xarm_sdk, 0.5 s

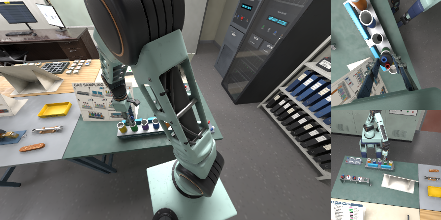R 406 214 201, -1 0 -100, -94 34 1, 44. Base. Head -16 52. Camera -7 115 754, 59 -17 -79, -28 -96 0
arm.set_servo_cartesian([406.4, 214.4, 200.7, 179.7, 0.0, -109.7])
arm.set_gripper_position(271)
base.move(0.0, 0.0, 0.0)
head.move(-16.0, 51.9)

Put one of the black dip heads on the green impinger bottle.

arm.set_servo_cartesian([406.4, 214.4, 190.3, 179.8, 0.2, -109.7])
arm.set_gripper_position(187)
base.move(0.1, 0.2, 0.0)
